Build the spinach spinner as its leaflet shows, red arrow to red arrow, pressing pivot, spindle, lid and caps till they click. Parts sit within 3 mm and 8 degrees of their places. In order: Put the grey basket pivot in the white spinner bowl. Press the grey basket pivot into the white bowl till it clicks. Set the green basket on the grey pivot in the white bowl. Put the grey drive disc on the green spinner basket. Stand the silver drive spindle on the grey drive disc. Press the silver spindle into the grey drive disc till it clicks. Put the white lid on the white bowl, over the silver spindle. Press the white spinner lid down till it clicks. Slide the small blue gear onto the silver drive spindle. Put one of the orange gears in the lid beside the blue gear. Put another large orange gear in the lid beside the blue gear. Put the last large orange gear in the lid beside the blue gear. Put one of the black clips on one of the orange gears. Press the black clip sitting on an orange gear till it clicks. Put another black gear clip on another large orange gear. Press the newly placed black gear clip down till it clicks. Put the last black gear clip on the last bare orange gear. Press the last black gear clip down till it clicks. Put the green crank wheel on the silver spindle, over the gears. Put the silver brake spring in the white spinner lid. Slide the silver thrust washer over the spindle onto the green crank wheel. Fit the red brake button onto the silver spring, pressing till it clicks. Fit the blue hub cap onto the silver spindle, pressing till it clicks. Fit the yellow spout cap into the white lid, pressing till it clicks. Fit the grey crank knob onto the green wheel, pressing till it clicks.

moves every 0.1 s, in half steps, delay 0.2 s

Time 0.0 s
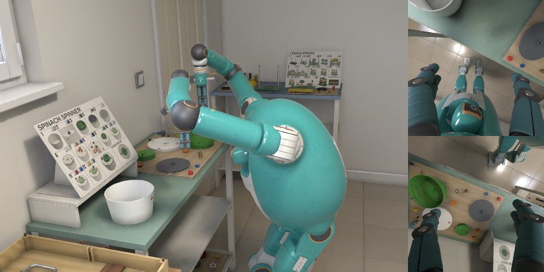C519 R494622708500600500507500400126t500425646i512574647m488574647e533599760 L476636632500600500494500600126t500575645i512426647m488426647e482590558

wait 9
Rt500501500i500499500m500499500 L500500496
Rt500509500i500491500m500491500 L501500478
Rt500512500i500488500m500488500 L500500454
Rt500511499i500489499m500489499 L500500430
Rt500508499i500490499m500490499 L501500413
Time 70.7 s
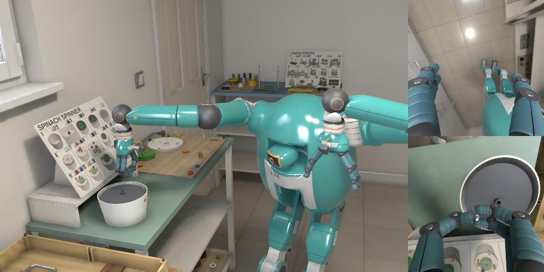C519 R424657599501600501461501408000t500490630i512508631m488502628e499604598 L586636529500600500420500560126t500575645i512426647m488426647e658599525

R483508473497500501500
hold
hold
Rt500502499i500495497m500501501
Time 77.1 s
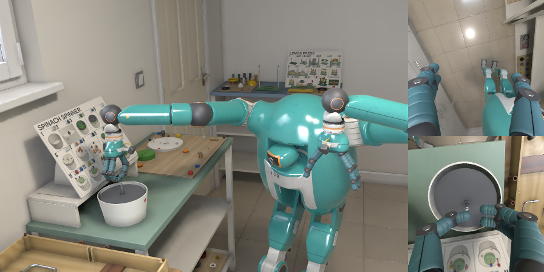C519 R419654586501600490461491408014t500483631i512514630m488514630e491603603 L586636529500600500420500560126t500575645i512426647m488426647e658599525

R506498536t500484500i500517500m500517500
R511496559503500499500t500480506i500524510m500523510
R516496583504498500500t500479514i500526516m500526516
R518498598t500474514i500526513m500526513e512482497
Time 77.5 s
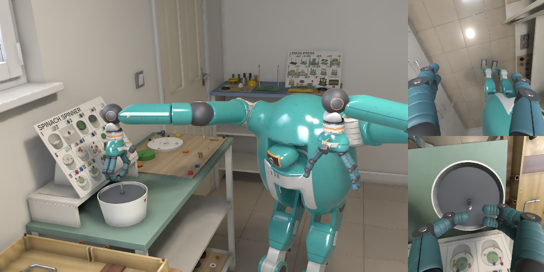C519 R420654589501599490461491408028t500477629i512521630m488521631e492602603 L586636529500600500420500560126t500575645i512426647m488426647e658599525

R520500605504498500500t500474509i500526506m500526506e508480501
R521502605t500471504i500526502m500526502
R523502606505500498500t500482501i500518500
R523506606505500498500t500488499i500509499
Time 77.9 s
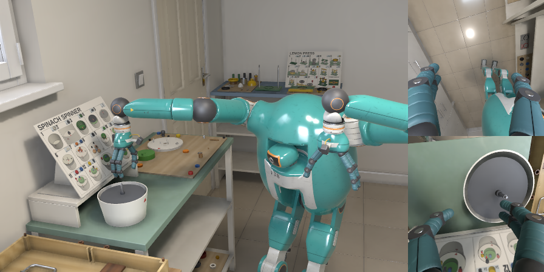C519 R423654609501600492462493408092t500446645i512555646m488555647e495598602 L586636529500600500420500560126t500575645i512426647m488426647e658599525

R521506607505498498500t500496499i500503500
R521508607505498498500m500501500
R523512606e476492520
R524514604504500500500e474486526
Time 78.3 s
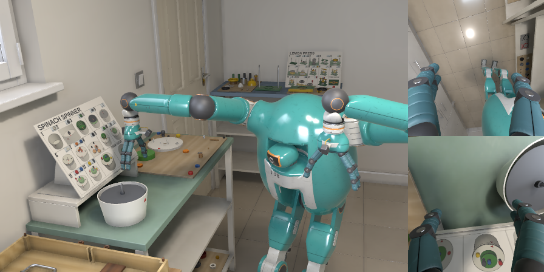C519 R428654633501600494463495407126t500426646i512573646m488573647e493596604 L586636529500600500420500560126t500575645i512426647m488426647e658599525

R524514604504498500500e468494528
R521516605505498498500e465498530
R520520605505498498500
R518522604504498500500
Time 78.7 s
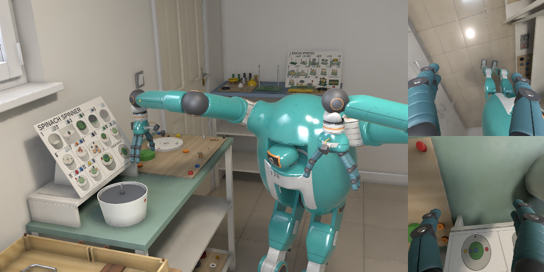C519 R433657656501600496464497407126t500425645i512574647m488574647e487594610 L586636529500600500420500560126t500575645i512426647m488426647e658599525

R518524604504500500500
R515522605504500500500
R511522605504498500500
R506522605504498500500
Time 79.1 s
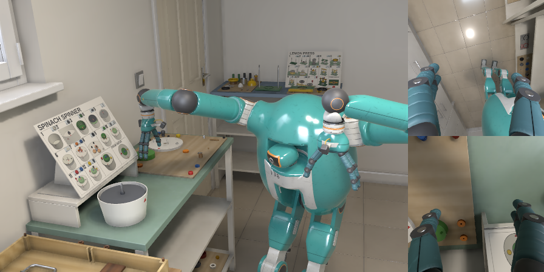C519 R437662679502600498465499406126t500425645i512574647m488574647e477594620 L586636529500600500420500560126t500575645i512426647m488426647e658599525

R504520606504500500500
R502518606504500500500e460506581
R502516606504498500500e466506583
R501516607504498500500e470508589
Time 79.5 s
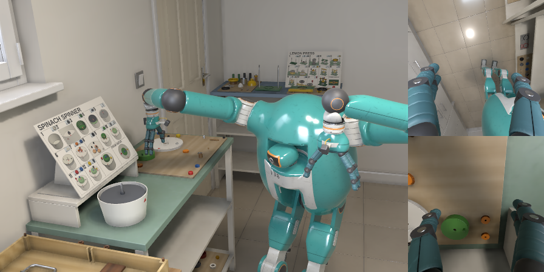C519 R438666702502600501465501406126t500425645i512574647m488574647e467597635 L586636529500600500420500560126t500575645i512426647m488426647e658599525

R499516607
R499512607504498500500
R499512607
R498514604
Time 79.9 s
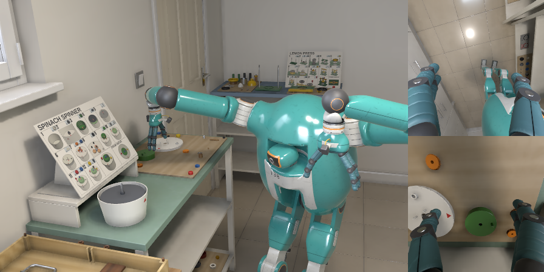C519 R438670726503600503466503406126t500425645i512574647m488574647e460598655 L586636529500600500420500560126t500575645i512426647m488426647e658599525

R496516599504500502500
R496516588
R498516569504498502500
R500512546
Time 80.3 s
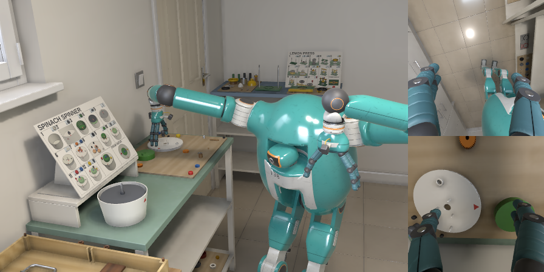C519 R437673748503600505467505406126t500425645i512574647m488574647e459602677 L586636529500600500420500560126t500575645i512426647m488426647e658599525

R500506520
hold
R498500499
hold
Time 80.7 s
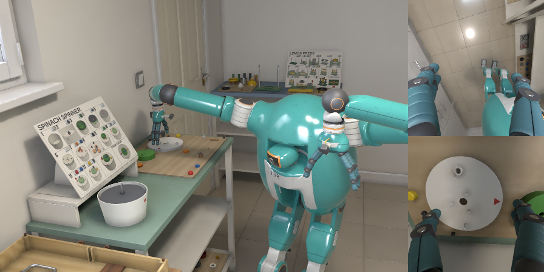C519 R437676759502600506468506405126t500425645i512574647m488574647e460603687 L586636529500600500420500560126t500575645i512426647m488426647e658599525

hold
R504514500500502500500
R507528499498504499500
R505536498
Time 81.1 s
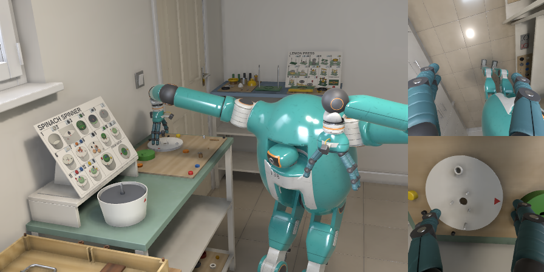C519 R437676759502600506468507406126t500425645i512574647m488574647e460603687 L586636529500600500420500560126t500575645i512426647m488426647e658599525

R503540499
R502536501
R500526500
R498514499
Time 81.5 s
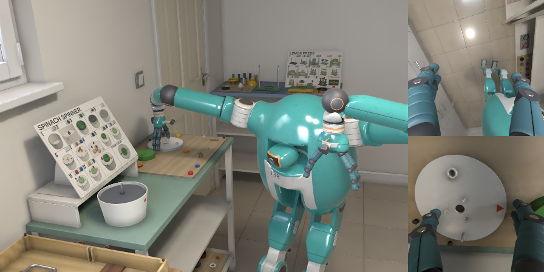C519 R438684759503600505466506406126t500425645i512574647m488574647e460605689 L586636529500600500420500560126t500575645i512426647m488426647e658599525

hold
R498504499499500502500i500499500m500499500
Rt500505500i500496500m500496500
Rt500512500i500488500m500488500
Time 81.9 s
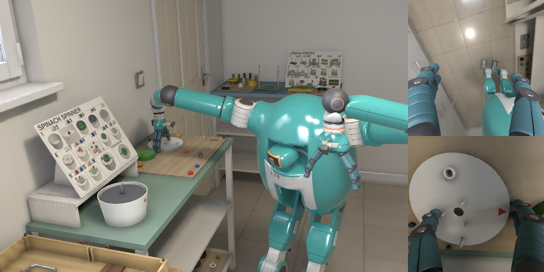C519 R438686759502600506466506406126t500425645i512574647m488574647e460605690 L586636529500600500420500560126t500575645i512426647m488426647e658599525

Rt500505502i500497501m500498501
Rt500508503i500494502m500495502
Rt500508503m500496502
R499506497
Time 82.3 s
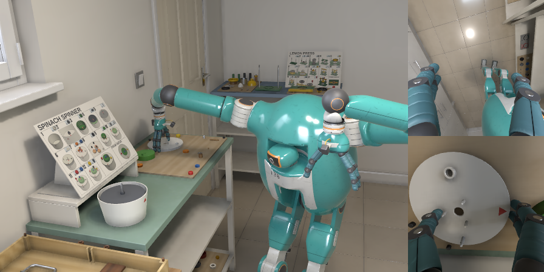C519 R438686759502600506466506406123t500430645i512569647m488569647e460605690 L586636529500600500420500560126t500575645i512426647m488426647e658599525

Ri500496501
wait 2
R499488493
R500468485498496499500
R505450463501490498500
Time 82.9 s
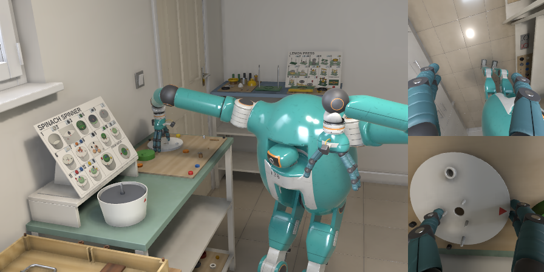C519 R438686759502600506466506406120t500431646i512568647m488568648e460605690 L586636529500600500420500560126t500575645i512426647m488426647e658599525

R509440439500484500500
R508438423500482500500
R508444418500482500500
R507460429501486498500
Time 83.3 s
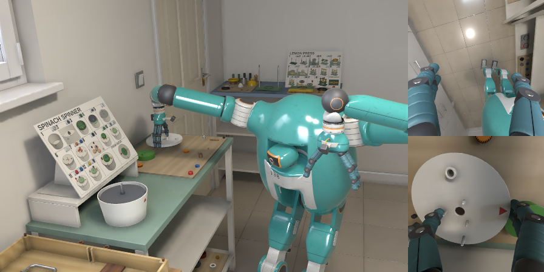C519 R439677751501600505473505404120t500432646i512568647m488568648e459602679 L586636529500600500420501560126t500575645i512426647m488426647e658599525

R506472446499490497500
R504486471
R501496492498498499500
R500500500
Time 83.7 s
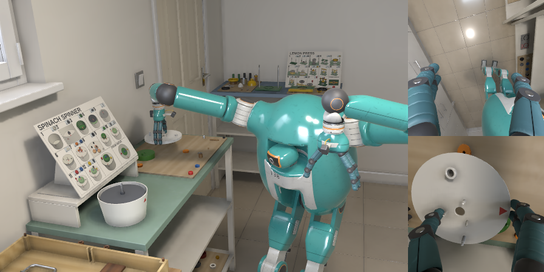C519 R441667735501600506484506401120t500432646i512568647m488568648e460597663 L586636529500600500420500560126t500575645i512426647m488426647e658599525

hold
B501501500
B505505504
B513513510
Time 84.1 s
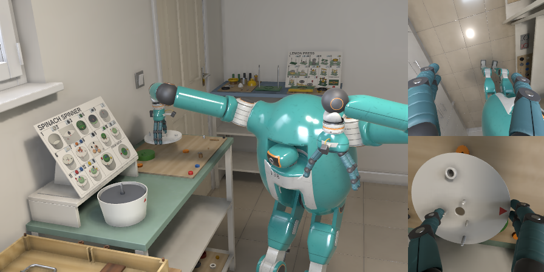C519 R441667735501600505485505401120t500432646i512568647m488568648e460597662 L586636529500600500420500560126t500575645i512426647m488426647e658599525

B521521515
B526526518
B526525518
R500498500502500501500 B520520514
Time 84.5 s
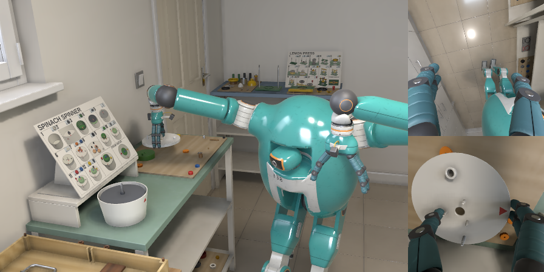C519 R439667721501600505488505401120t500432646i512568647m488568648e460597651 L591636520500600499418501558126t500575645i512426647m488426647e662599520

B512512508
hold
hold
Ri500495501m500494501
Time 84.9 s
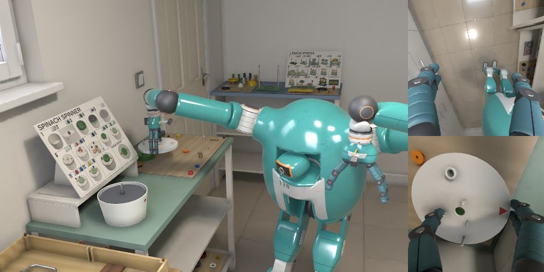C519 R438667704500600506491506401120t500432646i512568647m488568648e462597632 L598636508500600500416500555126t500575645i512426647m488426647e669599510

hold
hold
hold
hold
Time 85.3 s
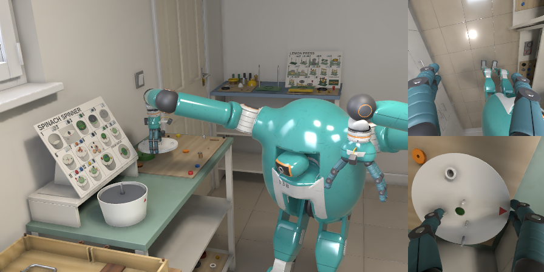C519 R438667705500600506491506401119t500432646i512568647m488568647e462597633 L597636509500600500416500555126t500575645i512426647m488426647e669599510

hold
R506488485500494500500
R516476468500488500500
R525464448500480500500
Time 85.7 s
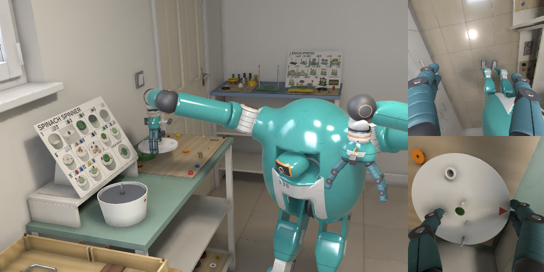C519 R438667705500600505492505400119t500431646i512568647m488568647e462597633 L597636509500600500416500555126t500575645i512426647m488426647e669599510

R532456433501474498500
R537450420501470498500
R536448413501468498500
R530452406500468500500
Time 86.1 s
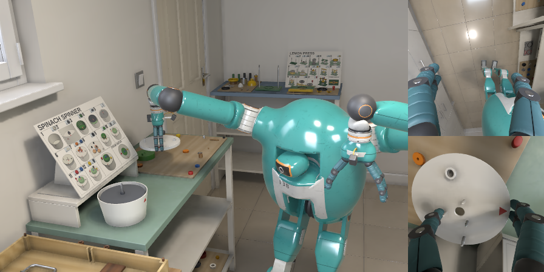C519 R444658692499600506508506401119t500431646i512568647m488568647e466593622 L597636509500600500416501555126t500575645i512426647m488426647e669599510

R522458400498468499500
R508468397499466497500
R495478393501466498500
R482490392500468500500e563498436
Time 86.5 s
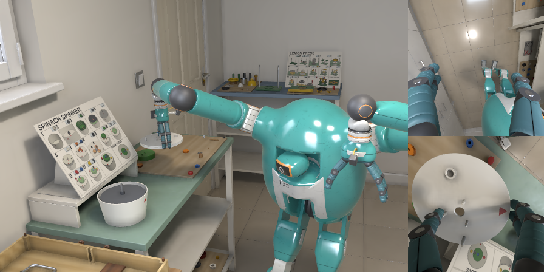C519 R450649674498600505529506405119t500431646i512568647m488568647e478587602 L597636509500600500416501555126t500575645i512426647m488426647e669599510

R475494393498468499500
R470496395498466499500
R466500393500466500500
R464500393500468500500
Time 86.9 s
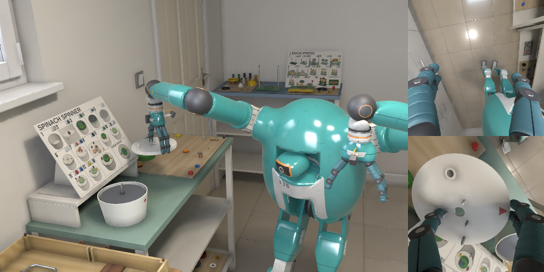C519 R446646648497600505555506417119t500431646i512568647m488568647e492587588 L597636509500600500416500555126t500575645i512426647m488426647e669599510

R466500393500468500500
R467500396497468501500
R467500396497468501500e525508483
R468502394500466500500e521504487
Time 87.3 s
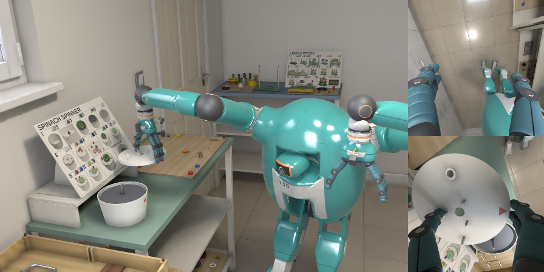C519 R439646624496600505574506433119t500431646i512568647m488568647e501591580 L597636509500600500416500555126t500575645i512426647m488426647e669599510

R469504392500466500500
R469508392499468502500
R472518400497468501500
R480536426497476501500
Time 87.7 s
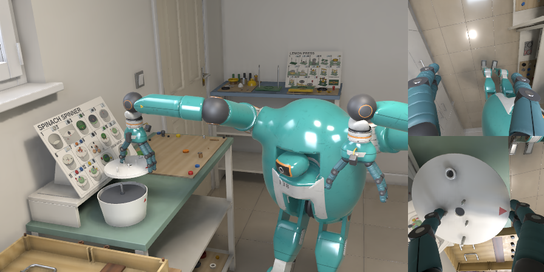C519 R433647604496600504587506451119t500431646i512568647m488568647e505593577 L597636509500600500416500555126t500575645i512426647m488426647e669599510

R488552458499486502500
R495558482499492502500
R500550496
R500530500
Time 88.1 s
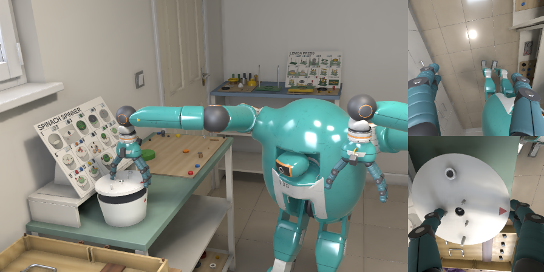C519 R429656587495600502595506469119t500431646i512568647m488568647e505598574 L597636509500600500416500555126t500575645i512426647m488426647e669599510

hold
hold
hold
R500500504501502503500
R499500506503502503500
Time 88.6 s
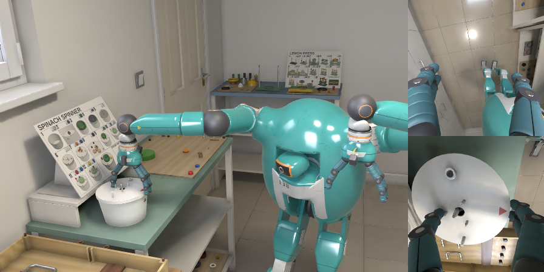C519 R429662587495600502595506469119t500431646i512568647m488568647e505602573 L597636509500600500416500555126t500575645i512426647m488426647e669599510

R498502504
R500502500
R500508500
R500512500
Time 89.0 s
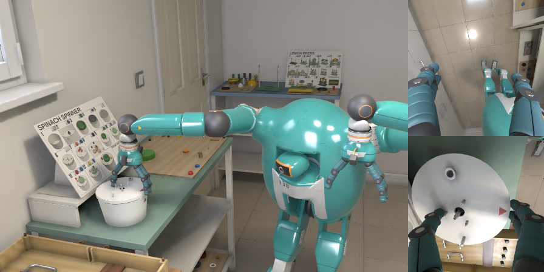C519 R428662588493600503595507468119t500431646i512568647m488568647e505603573 L597636509500600500416500555126t500575645i512426647m488426647e669599510

R500510500
hold
R502500501
hold
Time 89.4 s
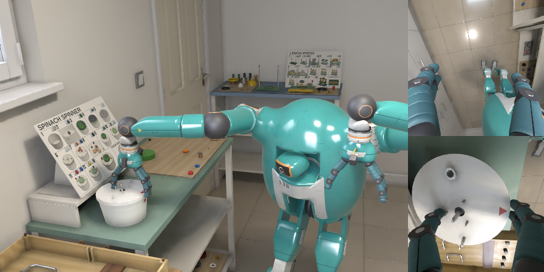C519 R428664588493600503595507468119t500431646i512568647m488568647e505604573 L597636509500600500416500555126t500575645i512426647m488426647e669599510

hold
R500500500t500504501i500497501
Rt500501500i500499500m500498500
Rt500499500i500501500m500501500
Rt500498500i500502500m500503500
Rt500497500i500504500m500504500
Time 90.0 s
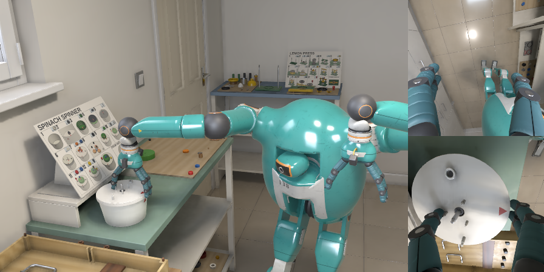C519 R429665588493600503595507468120t500431646i512568647m488568647e505604573 L597636509500600500416500555126t500575645i512426647m488426647e669599510

hold
Rt500497500i500502500
Ri500501500m500501500
Ri500501500
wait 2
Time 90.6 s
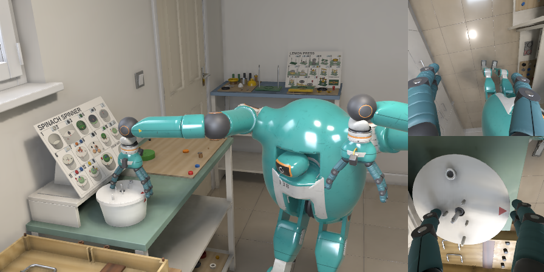C519 R429665588493600503595507468126t500425646i512573647m488573647e505604573 L597636509500600500416500555126t500575645i512426647m488426647e669599510

R495488502
R488478503499500497500
R477482507496500494500
R469496511495500491500
R469508511497500492500
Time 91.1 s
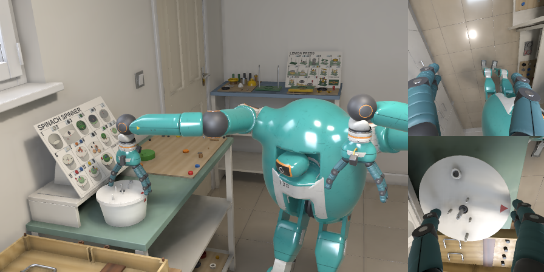C519 R427662588494600502595506468126t500425646i512573647m488573647e504603574 L598636509500600500416500555126t500575645i512426647m488426647e669599510

R475516507498500495500
R486518503
R496518500498500499500
R500520500
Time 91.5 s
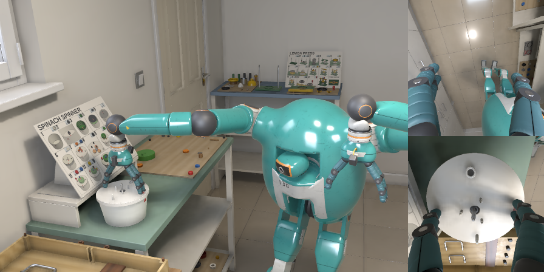C519 R421663590500600500595501468126t500425646i512573647m488573647e495603579 L597636509500600500416500555126t500575645i512426647m488426647e669599510

R500526500
R500532500502500501500
R500536500i500497501m500497501
R500536500t500501500i500496502
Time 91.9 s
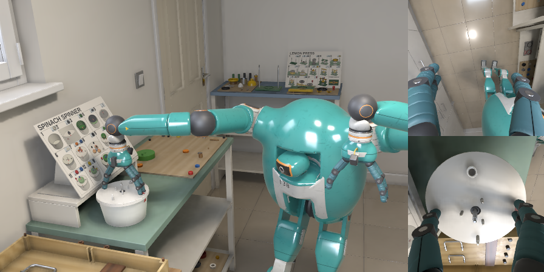C519 R421664590501600499595499468126t500425646i512576646m488575646e493604580 L598636509500600500416500555126t500575645i512426647m488426647e669599510

R500534500
R500522500i500495502m500496502
R500508500
R500494500i500495502m500496502
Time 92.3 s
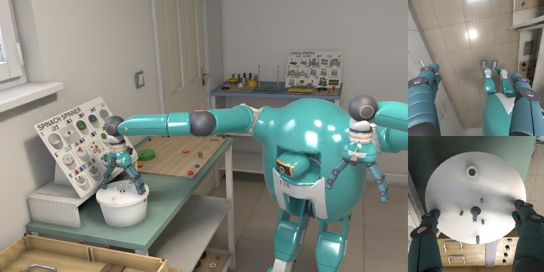C519 R421664590502600499595498468126t500424645i512576646m488575646e492604580 L598636509500600500416500555126t500575645i512426647m488426647e669599510

R500480500t500502501i500495502m500496502
R500482500
Ri500501500m500500499
Rt500499500m500502499
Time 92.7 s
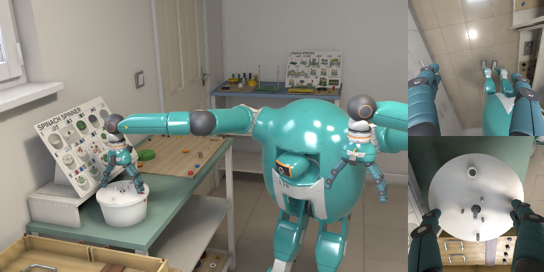C519 R421662590501600500595499468126t500426646i512571648m488572648e493603580 L597636509500600500416500555126t500575645i512426647m488426647e669599510

Ri500503499
R501498503t500504499i500497499m500497499
R512490518t500512500i500489500m500489500e509484500
R525484537t500512500i500489500m500489500
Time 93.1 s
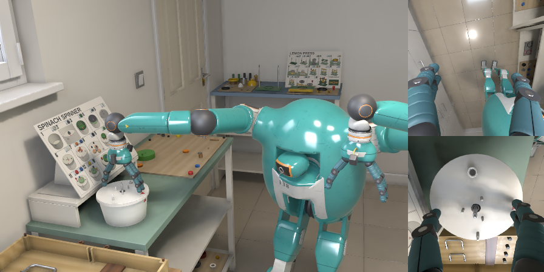C519 R421662590500600500595500468126t500425646i512573647m488573647e494603579 L597636509500600500416500555126t500575645i512426647m488426647e669599510

R540482559t500510500i500490500m500489500
R548486574501502498500t500507500i500490500m500489500
R554492581t500506500i500490500m500489500
R556500586t500505500i500490500m500489500
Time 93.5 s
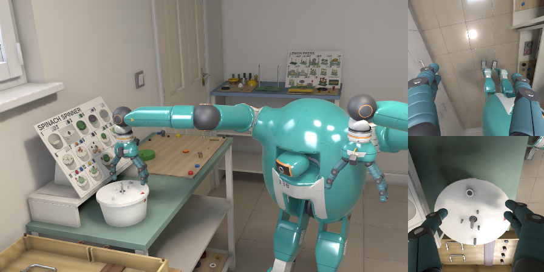C519 R427658600500600499595500468103t500440646i512559647m488559647e497598579 L597636509500600500416500555126t500575645i512426647m488426647e669599510

R555510588t500506499i500490499m500489497e508484501
R556518586503502499500t500507500i500490496m500489493e502484505
R556524586t500508500i500489491m500488487
R555528583t500509498i500487485m500488487
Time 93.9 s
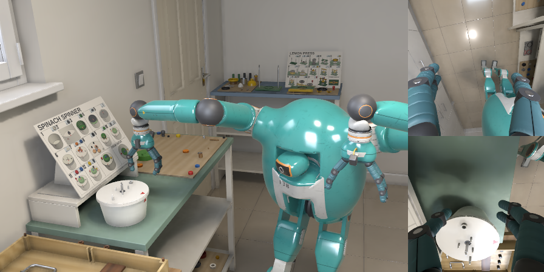C519 R439659618500600499595500467082t500447646i512546647m488544645e501594578 L597636509500600500416500555126t500575645i512426647m488426647e669599510

R553532584t500509494i500489488m500489491
R553534582501502498500t500509491i500490493m500490496
R555534583t500510488i500490498m500491499
R553534582503502499500t500511489i500494499m500494499
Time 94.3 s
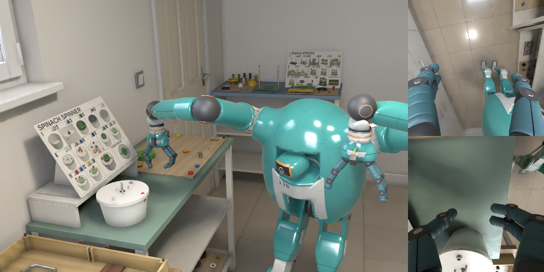C519 R451665637499600499594500467055t500458642i512530632m488529631e498592581 L597636509500600500416500555126t500575645i512426647m488426647e669599510

R553532582t500509493i500494499m500495500
R555532583t500507497e449494547
R555530583501500498500t500505500
R555528583501502498500t500505500
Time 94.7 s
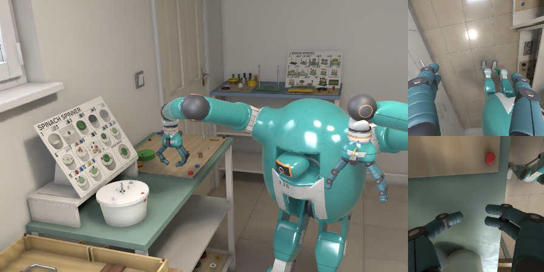C519 R462672655499600500594500466034t500471630i512522631m488521631e489592588 L597636509500600500416500555126t500575645i512426647m488426647e669599510

R557526584t500504500m500499500
R557524584t500505498i500498499m500498498
R554522581501500498500t500500499i500499500m500500499
R550520574t500501499i500498499m500499499
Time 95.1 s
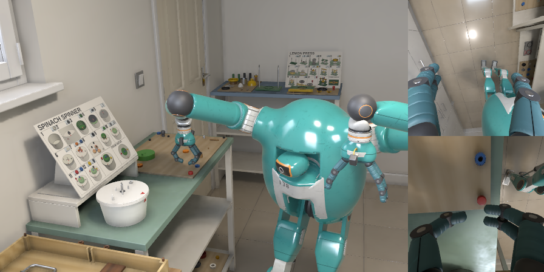C519 R474678673499600499594500465027t500477629i512521630m488520631e476592603 L597636509500600500416500555126t500575645i512426647m488426647e669599510

R540518559t500500501i500500501m500502501
R529518543501502498500t500501501m500501501
R515512522
R504504506
